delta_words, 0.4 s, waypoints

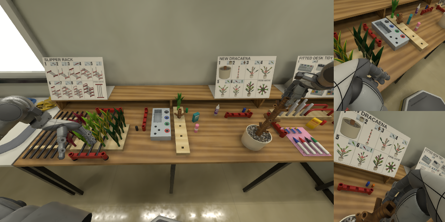R 553 365 452, -2 100 2, 47 -1 88, 19, tips 15 30 134, 26 68 135, 6 63 135, -11 47 60. L -358 461 270, 38 71 -59, -37 -46 -80, 104, tips 9 10 133, 25 -112 135, 7 -113 135, -11 -113 131. Base. Camera 714, 0 69 73, 100 0 0

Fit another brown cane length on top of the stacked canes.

R down 5 close 15t501514496i498492498m500496499r500500500 L right 0
